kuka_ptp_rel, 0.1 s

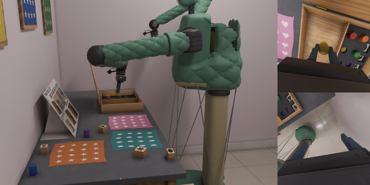R joints 36 136 -50 140 113 -61 11, 322 -587 393, 0 0 -100, 0 -100 0, 110. L joints 84 21 -104 120 -112 83 -63, 567 -77 139, 17 5 -98, 25 -97 -1, 32. Torso joints 745. Base. Camera 223 1929 635, 9 -97 -24, -100 -9 -1

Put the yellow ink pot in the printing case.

L: PTP_REL {A1 -0.48, A2 -2.48, A3 0.23, A4 -2.09, A5 0.12, A6 0.17, A7 0.39}
L: GRIP(22.4)
